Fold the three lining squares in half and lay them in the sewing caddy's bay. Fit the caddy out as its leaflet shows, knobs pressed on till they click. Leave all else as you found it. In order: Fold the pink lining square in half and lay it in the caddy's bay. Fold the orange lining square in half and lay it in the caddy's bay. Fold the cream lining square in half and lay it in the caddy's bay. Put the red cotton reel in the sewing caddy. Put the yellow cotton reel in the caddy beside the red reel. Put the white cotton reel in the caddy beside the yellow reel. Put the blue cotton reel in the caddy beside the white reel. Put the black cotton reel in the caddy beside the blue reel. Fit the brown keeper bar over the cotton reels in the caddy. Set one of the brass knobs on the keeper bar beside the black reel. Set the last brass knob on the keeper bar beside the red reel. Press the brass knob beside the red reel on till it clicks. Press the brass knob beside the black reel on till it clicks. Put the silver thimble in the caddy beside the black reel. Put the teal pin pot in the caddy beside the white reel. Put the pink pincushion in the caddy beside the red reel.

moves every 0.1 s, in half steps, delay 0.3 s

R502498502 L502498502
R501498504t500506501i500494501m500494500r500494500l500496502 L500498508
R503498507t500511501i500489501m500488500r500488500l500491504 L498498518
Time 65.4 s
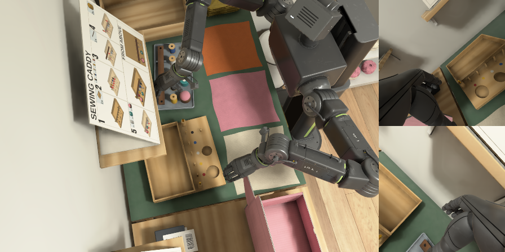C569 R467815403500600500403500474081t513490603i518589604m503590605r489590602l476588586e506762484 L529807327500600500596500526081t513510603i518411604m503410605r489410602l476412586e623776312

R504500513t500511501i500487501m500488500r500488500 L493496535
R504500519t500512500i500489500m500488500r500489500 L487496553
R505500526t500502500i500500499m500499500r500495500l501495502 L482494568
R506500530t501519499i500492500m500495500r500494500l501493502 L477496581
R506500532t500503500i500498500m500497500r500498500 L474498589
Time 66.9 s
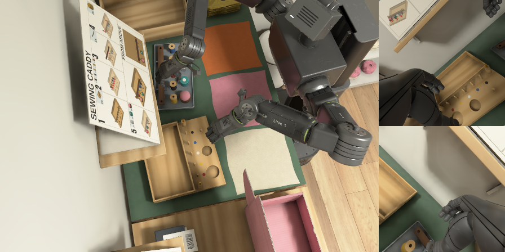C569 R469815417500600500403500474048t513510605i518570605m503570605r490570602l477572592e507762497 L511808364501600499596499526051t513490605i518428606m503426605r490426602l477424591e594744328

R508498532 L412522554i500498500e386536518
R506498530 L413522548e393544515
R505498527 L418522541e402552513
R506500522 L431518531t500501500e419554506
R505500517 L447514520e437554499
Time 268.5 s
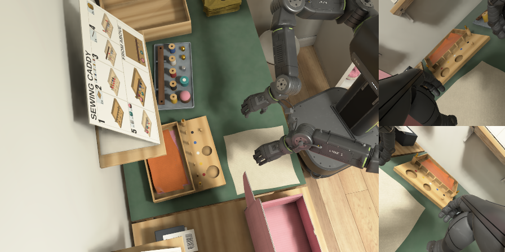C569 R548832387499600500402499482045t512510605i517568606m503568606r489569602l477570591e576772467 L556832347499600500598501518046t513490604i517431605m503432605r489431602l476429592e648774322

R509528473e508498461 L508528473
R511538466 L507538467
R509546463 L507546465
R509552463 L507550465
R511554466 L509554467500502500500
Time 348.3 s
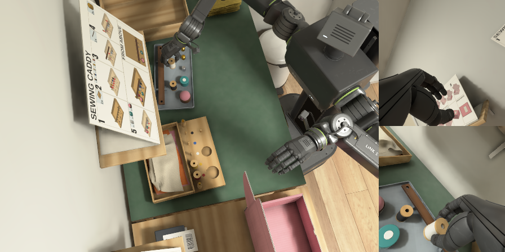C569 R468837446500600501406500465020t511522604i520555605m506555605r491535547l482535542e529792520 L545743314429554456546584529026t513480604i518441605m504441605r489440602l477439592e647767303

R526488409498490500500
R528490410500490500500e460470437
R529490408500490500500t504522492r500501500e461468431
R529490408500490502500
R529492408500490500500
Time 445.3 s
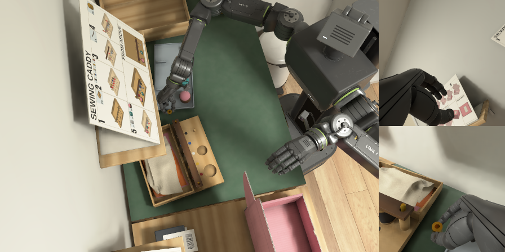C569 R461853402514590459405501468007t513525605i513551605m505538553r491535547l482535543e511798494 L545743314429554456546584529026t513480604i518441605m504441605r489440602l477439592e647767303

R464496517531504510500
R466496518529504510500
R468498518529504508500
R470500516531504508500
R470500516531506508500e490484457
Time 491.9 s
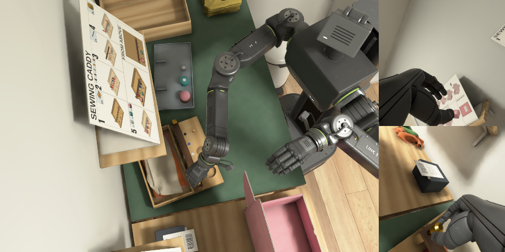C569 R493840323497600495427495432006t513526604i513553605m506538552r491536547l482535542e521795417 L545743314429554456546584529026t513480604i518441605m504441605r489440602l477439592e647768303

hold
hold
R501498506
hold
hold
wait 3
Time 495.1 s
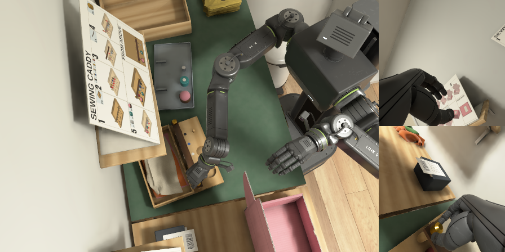C569 R493843323497600495427495432010t512524604i513555605m506538552r491536547l482535542e521796417 L545743314429554456546584529026t513480604i518441605m504441605r489440602l477439592e647768303

Ri500501500m500499507r500499503l500499503
Rm500499506r500498505l501499505
Rm500500504r500499504
Rr500499504l501499503
Rm500500502l500499502
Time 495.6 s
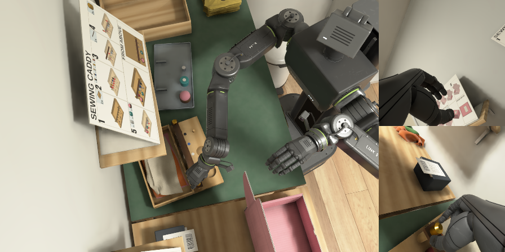C569 R493843323497600495427495432015t513520604i513559605m506536558r491535550l482534546e521796417 L545743314429554456546584529026t513480604i518441605m504441605r489440602l477439592e647768303

Rm500500502l500500501
Rr500500501l500500501
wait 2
R501494504
R502488502502500498500
R500480502505500497500
R500476502505500497500
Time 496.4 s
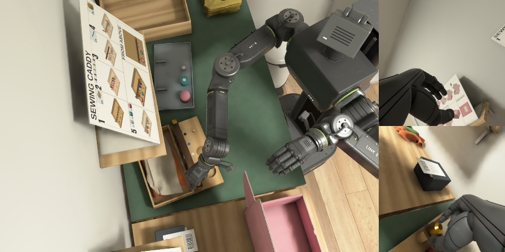C569 R493843323497600495427495432016t513519604i513559605m506536563r491534555l482533550e521796417 L545743314429554456546584529026t513480604i518441605m504441605r489440602l477439592e647768303

R500472502505500497500
R502474502505500497500
R502478502
R502486502
hold
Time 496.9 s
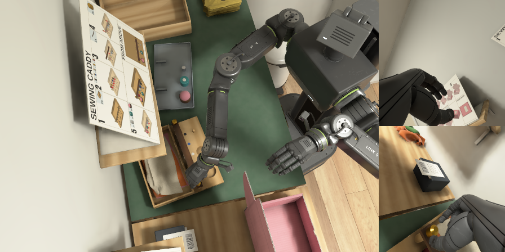C569 R493839323499600499427499432016t513519604i513559605m506536563r491534555l482533550e522794416 L545743314429554456546584529026t513480604i518441605m504441605r489440602l477439592e647768303

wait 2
Ri500501500
Rt513504501i500507501m499501503r500500501
Rt533521494i500528497m498510527r500500514l500499503
Rt543538481i503548486m496546543r497523541l497506524
Rt531551467i508549478m497583525r494566539l490536537
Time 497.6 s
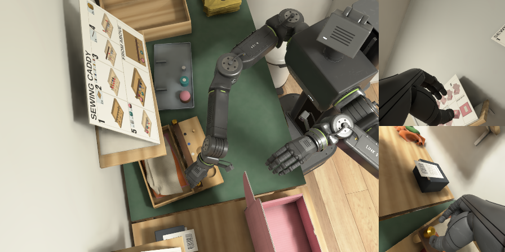C569 R493837323500600500427500432016t513519604i513560605m506536563r491534555l482533550e523793415 L545743314429554456546584529026t513480604i518441605m504441605r489440602l477439592e647768303

Rt503552462i509532482m500583496r494583514l482561524
Rt489536472i507512491r497564490l485560502
Rt491515489i503506494m502510493l496539486
Rt496501501i498495505m500495504r500508493l500511492
Rt498488509i493470519m499460517r500486508l501499500
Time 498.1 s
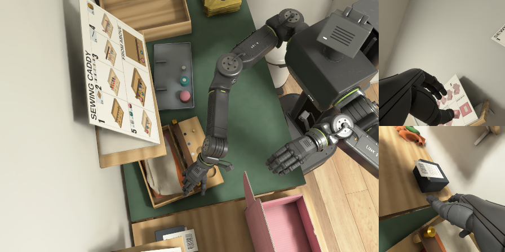C569 R493837323500600500427500432028t558577569i520616586m502619595r485602597l468575588e523793415 L545743314429554456546584529026t513480604i518441605m504441605r489440602l477439592e647768303

Rt490476511i493441524m500426500r503442511l505468512
Rt480466507i496431513m502425473r506420484l512440496
Rt474463497i498453503m503451460r506436462l513442473
Rt479473495r504471460l505465467
Rt488486495i500492498r501495479l503491476
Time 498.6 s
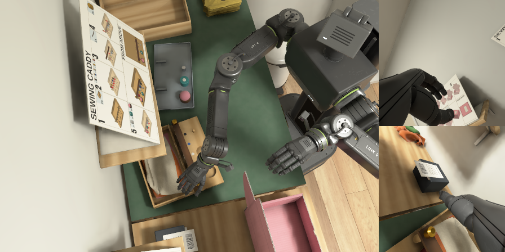C569 R493837323500600500427500432000t543571574i515579607m503567603r487580600l470581586e523793415 L545743314429554456546584529026t513480604i518441605m504441605r489440602l477439592e647768303

Rt494494497m500499495l503500491
Ri501496499m500500496r500500497l502500496
R501498504498500502500
R501498504495500503500t499499499l501500499
R501500506491500506500
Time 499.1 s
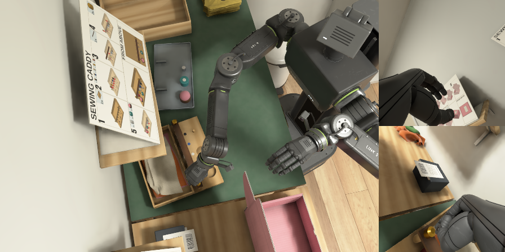C569 R493837323500600500427500432000t519539569i514542605m505536564r492534557l480532552e523793415 L545743314429554456546584529026t513480604i518441605m504441605r489440602l477439592e647768303

R503502507486498509500
R503504507480498510500
R504504509477498512500
R504506509475498513500
R504506509475496513500
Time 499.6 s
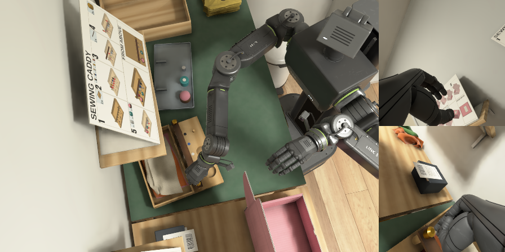C569 R493838324496600494428493431000t518537567i515540605m505537562r492534556l482532550e519793419 L545743314429554456546584529026t513480604i518441605m504441605r489440602l477439592e647768303

R505506507477496514500
R505506507479496512500
R505504507484498509500
R503502505489498506500
R501500504493500503500
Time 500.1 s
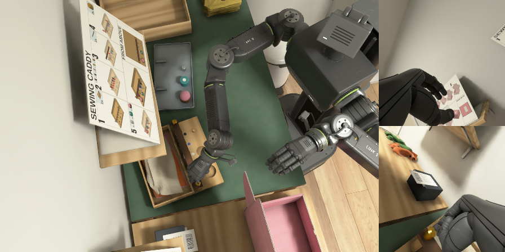C569 R493839324486596477431474433000t518537567i515540605m505537562r492534556l482532550e514795427 L545743314429554456546584529026t513480604i518441605m504441605r489440602l477439592e647768303

R501500504496500501500
hold
hold
R502498502
hold
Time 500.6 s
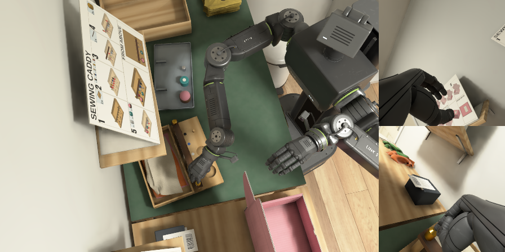C569 R494839324483594471432467434000t518537567i515540605m505537562r492534556l482532550e513797429 L545743314429554456546584529026t513480604i518441605m504441605r489440602l477439592e647768303

R500498502
R498500502
R498502502
R498504502
R500506502
hold
R502504502
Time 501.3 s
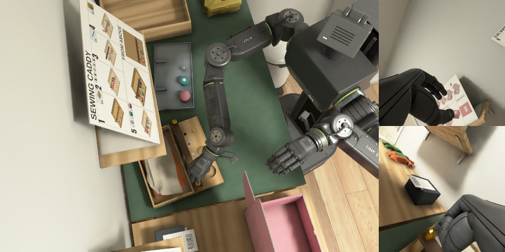C569 R493840324483594470432467434000t518537567i515540605m505537562r492534556l482532550e513797428 L545743314429554456546584529026t513480604i518441605m504441605r489440602l477439592e647768303

R502506502
R500508502
R500508502
R500510502
R500512502i499499500
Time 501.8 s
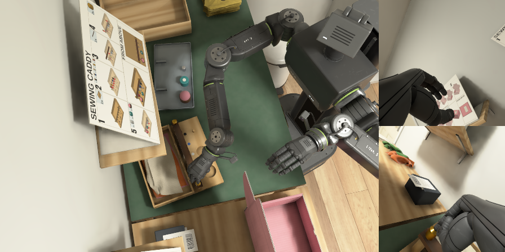C569 R493840324483594470432467434000t518537567i515541605m505537562r492534556l482532550e513798428 L545743314429554456546584529026t513480604i518441605m504441605r489440602l477439592e647768303

R500514502
R500516502
hold
R500518502
R500520502
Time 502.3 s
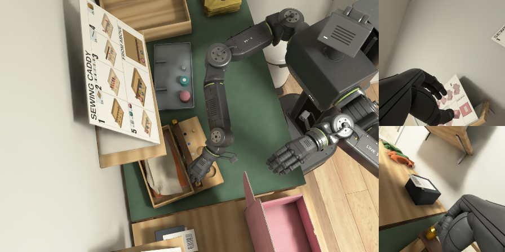C569 R493841324483594470432467434000t518537567i514541605m505537562r492534556l482532550e513798428 L545743314429554456546584529026t513480604i518441605m504441605r489440602l477439592e647768303

R500522502
R498524502
R498524502
R498526502
R498528502
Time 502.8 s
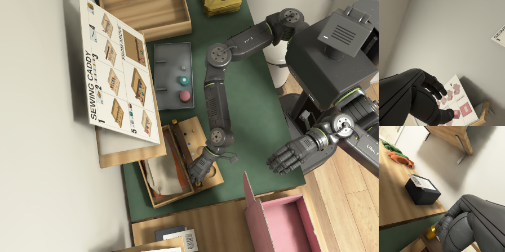C569 R494841324483594469432466435000t518537567i514542605m505537562r492534556l482532550e514798428 L545743314429554456546584529026t513480604i518441605m504441605r489440602l477439592e647768303

R498530502
R498532502
hold
R496502499500500500500i500497499
R496502499502500498500
Ri500496499
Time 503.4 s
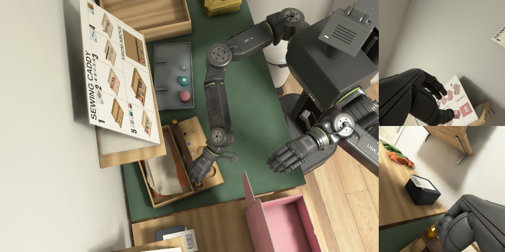C569 R494841324482593469433465435000t518537567i514543605m505537562r492534556l482532550e513799428 L546743315429554456546584529026t513480604i518441605m504441605r489440602l477439592e647768303

Ri500498499
Ri500498499
hold
Ri501496498
R499500504
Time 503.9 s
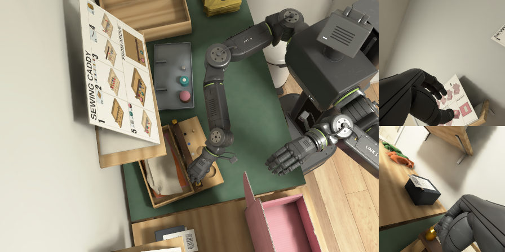C569 R493841324483594469432466434000t518537567i514540604m505537562r492534556l482532550e513798428 L545743314429554456546584529026t513480604i518441605m504441605r489440602l477439592e647768303

R499488506502500498500i500497499
R498478510502502498500
R496472518502504500500i500497499
R491476533500506500500i500501501
R482480558500510500500i500502501
R471484582500512500500
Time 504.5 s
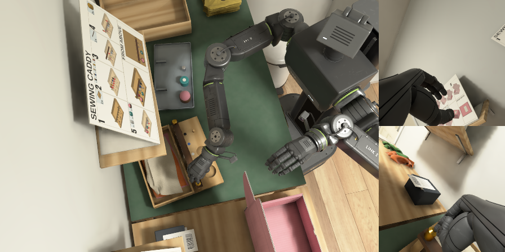C569 R493839325483594471432467434000t518537567i515538604m505537562r492534556l482532550e513796429 L545743314429554456546584529026t513480604i518441605m504441605r489440602l477439592e647768303

R463488601502512500500i500502501
R459490612502512500500
R458494618502512500500
R458496618500514498500
R461498612500514498500
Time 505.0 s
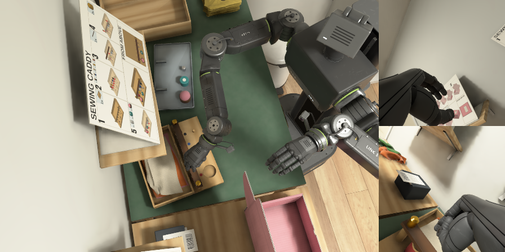C569 R488835339481594472428467439000t518537567i515540605m505537562r492534556l482532550e508793443 L545743314429554456546584529026t513480604i518441605m504441605r489440602l477439592e647768303

R462502609500514498500
R463504605502512500500
R463506603502512500500
R465508601502512500500
R468510596500512500500
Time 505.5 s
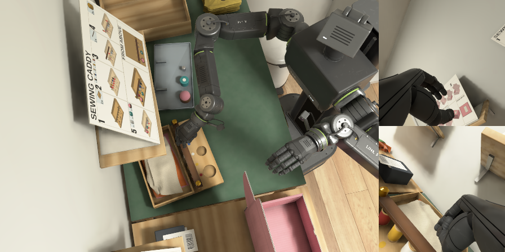C569 R479835362479594474422468447000t518537567i515540605m505537562r492534556l482532550e505793464 L545743314429554456546584529026t513480604i518441605m504441605r489440602l477439592e647768303

R470514586500510500500
R476514571500508500500
R483514554
R489512534
R494508519
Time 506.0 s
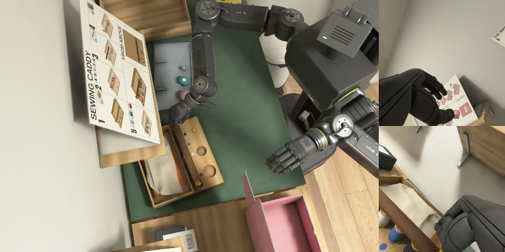C569 R472837381476594476418467453000t518537567i515540605m505537562r492534556l482532550e506795480 L545743314429554456546584529026t513480604i518441605m504441605r489440602l477439592e647768303

hold
hold
hold
hold
R504500501
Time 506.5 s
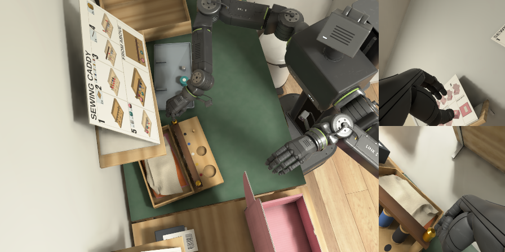C569 R470839387476594476417468454000t518537567i515540605m505537562r492534556l482532550e507796484 L545743314429554456546584529026t513480604i518441605m504441605r489440602l477439592e647768303

R504502501
R504504501
R502506500
hold
R502504500
R502504502
R502506502
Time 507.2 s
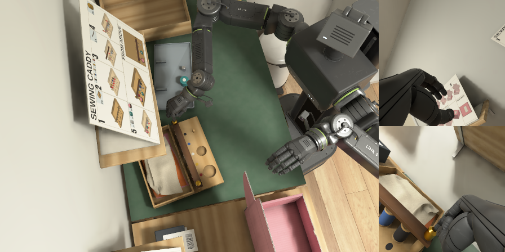C569 R470840387476594476417468454000t518537567i515540605m505537562r492534556l482532550e507796483 L545743314429554456546584529026t513480604i518441605m504441605r489440602l477439592e647768303

R502506502
R502508502
R500510500i500499500
R500512500
R500514500i499498499
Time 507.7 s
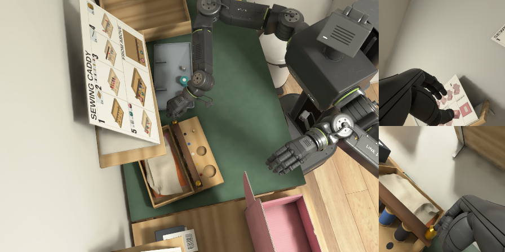C569 R471840387476594476417467454000t518537567i515541605m505537562r492534556l482532550e507796484 L545743314429554456546584529026t513480604i518441605m504441605r489440602l477439592e647768303

R500516502
R500516502i500497499
R500518502i500498499
R500520502
R500522502i500496499
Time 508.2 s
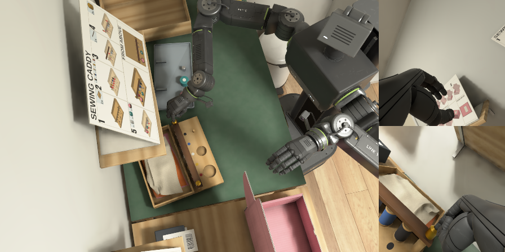C569 R471841387475594476418467454000t518537567i514543605m505537562r492534556l482532550e507797483 L545743314429554456546584529026t513480604i518441605m504441605r489440602l477439592e647768303

hold
R500524502503500496500i500495498
R498526502i501494498
R498528502
R498530502i501491497
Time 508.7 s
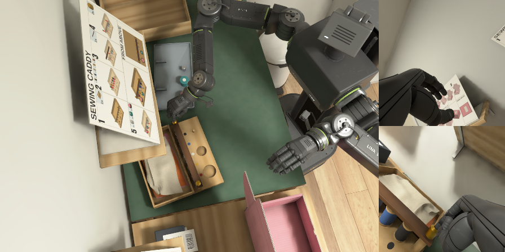C569 R471841387475594476418466454000t518537567i514543606m505537562r492534556l482532550e507797483 L545743314429554456546584529026t513480604i518441605m504441605r489440602l477439592e647768303

R498532502
R498534502i501492497
R498536502
R500538502i501491497
hold
